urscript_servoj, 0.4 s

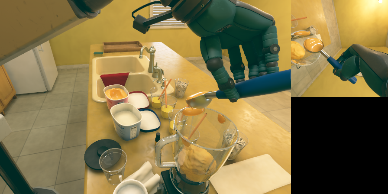R joints -23 115 297 0 -65 -50, 843 326 1362, 52 -28 -81, 49 87 1, 17, tips 16 27 123, 22 59 122, 5 59 123, -12 56 119, -27 57 107. Torso joints 701. Camera 818 61 1480, -40 74 -54, 87 49 3
servoj([-0.4040, 2.0108, 0.297, 0.0029, -1.1296, -0.8701])
rq_move(209)
set_thumb([0.016, 0.027, 0.123])
set_index([0.022, 0.059, 0.122])
set_middle([0.005, 0.059, 0.123])
set_ring([-0.012, 0.056, 0.119])
set_little([-0.027, 0.057, 0.107])
set_torso([0.701])

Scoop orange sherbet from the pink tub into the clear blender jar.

servoj([-0.4955, 2.0080, 0.261, -0.2838, -0.9977, -0.8801])
rq_move(251)
set_thumb([0.018, 0.063, 0.107])
set_index([0.021, 0.044, 0.117])
set_middle([0.005, 0.053, 0.120])
set_ring([-0.011, 0.049, 0.116])
